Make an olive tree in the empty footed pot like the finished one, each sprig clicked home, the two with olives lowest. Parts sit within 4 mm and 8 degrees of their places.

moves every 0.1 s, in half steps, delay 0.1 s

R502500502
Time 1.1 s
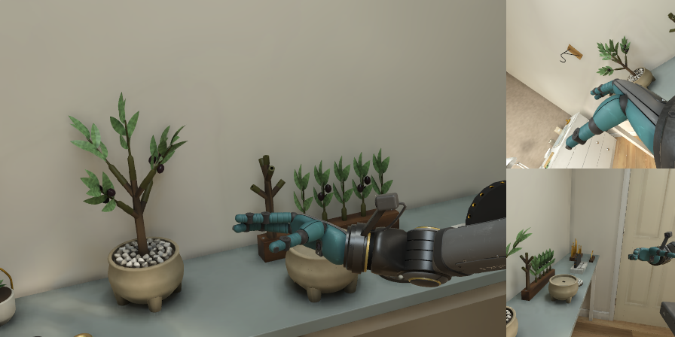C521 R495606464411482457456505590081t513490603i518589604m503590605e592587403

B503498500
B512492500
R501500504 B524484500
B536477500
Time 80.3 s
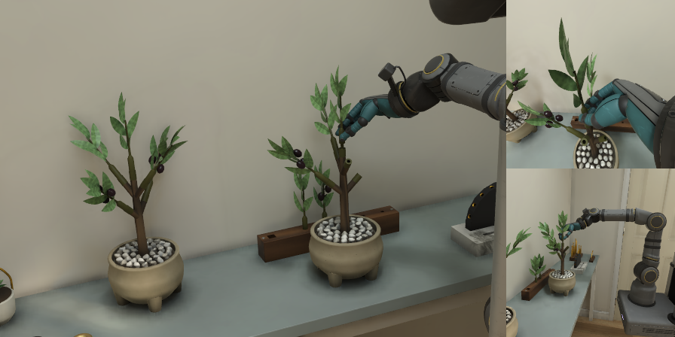C521 R534611571423563488488505599006t512527605i517546605m503546605e593586475

hold
R502508502t500508497i500494498
R502516502t501515495i500490496m501496498
R502522502t502521492i499485494m501494497
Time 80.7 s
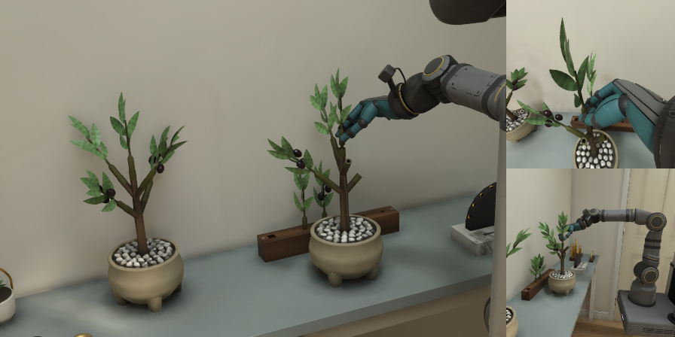C521 R534612571423563488488505599006t512528604i518546605m503546605e593586475

R500524500t502521492i499485493
R500518500m500494497
R500516502498500498500t503524490i501484492m500494497
Rt503527488i502483492m500493497
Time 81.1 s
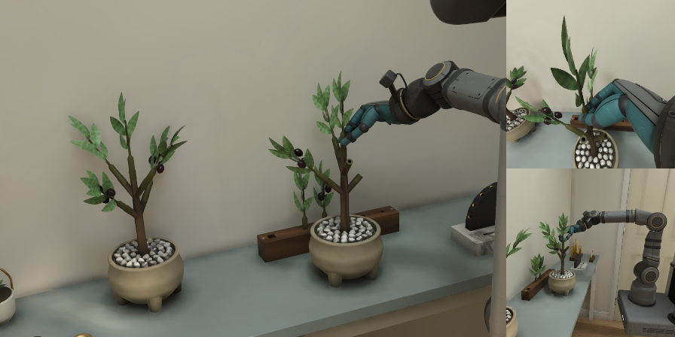C521 R534614571423562488489504599005t512528604i514545605m504545604e593586475

Rt503530486i501481491m500492497
Rt502529486i498481490
hold
Rm501491496
R498502502
R500494502
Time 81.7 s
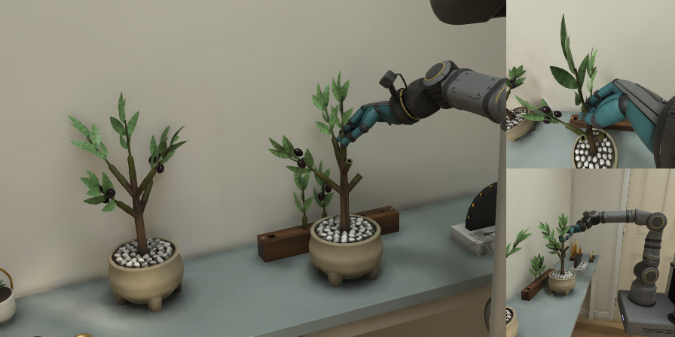C521 R534614571423563488489504599004t514529604i518545605m503546605e593586475

R500490502
hold
R500494502t502525489i498482491
Rt501520492i498485493m500493496
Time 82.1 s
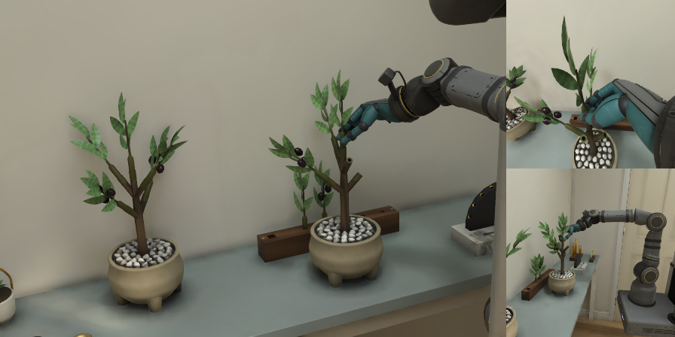C521 R534613571424563488489505599004t512529604i518545605m504546605e593586475

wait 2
R500500502500498500500
R500502502500496500500
R500504502502494498500
R500506500502494498500t501515495i498489495m501495498
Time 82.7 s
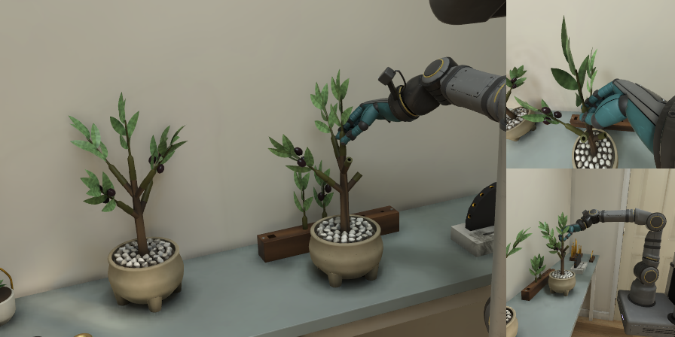C521 R534613571424563487488505599004t512529604i519545605m503546605e593586475

Rt500505499i499496499m500498500
Rt500499500i500501500m500501500
R500500502i500501500m500502500
Rt499499499i500502499m500503499
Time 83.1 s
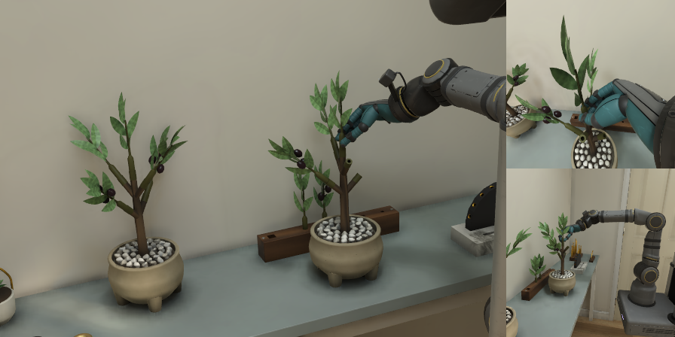C521 R534614571424564486485504599006t513527605i519546606m503546605e593586476

R500500502t499498500i500502500m500503500
Rt499495500i500507500m500506501
Rt500493500i499510500m500508501
Rt500496500i499508500
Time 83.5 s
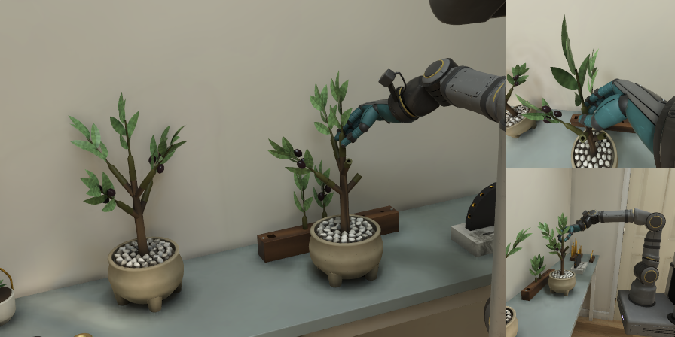C521 R534614571424564486485504599013t512525604i520549606m503550605e593586476

Ri499504500
Rt500501500i499501500
hold
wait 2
R517486506
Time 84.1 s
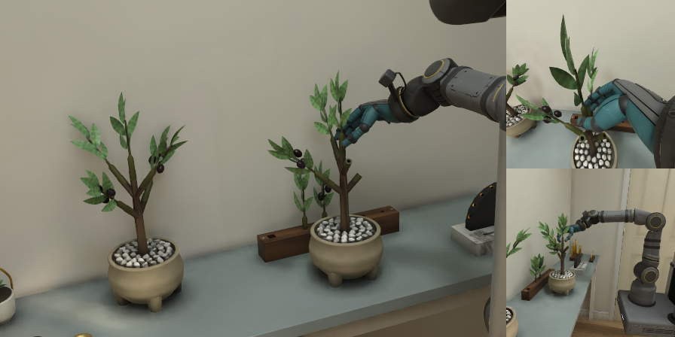C521 R534614571424564486485504599023t512522604i518557605m503557606e593586476

R532476511
R545474520
R545486530500498500500
R539508547502496500500
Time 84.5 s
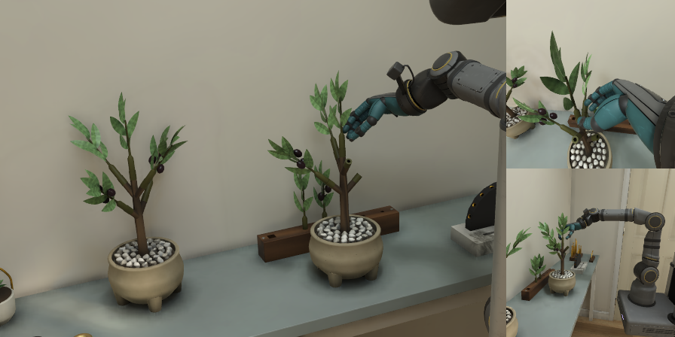C521 R538611572424564486485504599023t512522604i518557605m503557606e593586476

R530532562504496501500
R518562576506496501500
R509584582
R500602584503498503500
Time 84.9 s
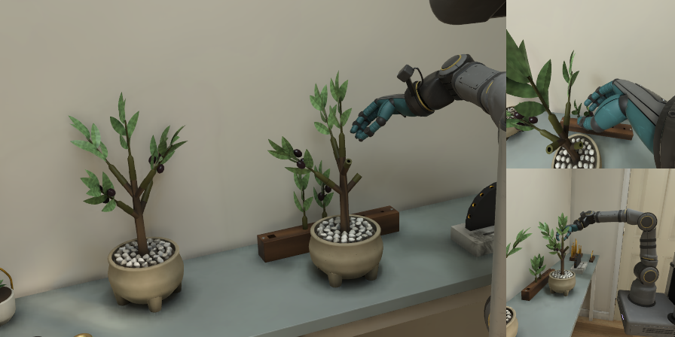C521 R543616582425564486483502599023t512522604i518557605m503557606e589587483

R495612581
R494620574502500502500
R493626570501500504500
R494626564e463542584
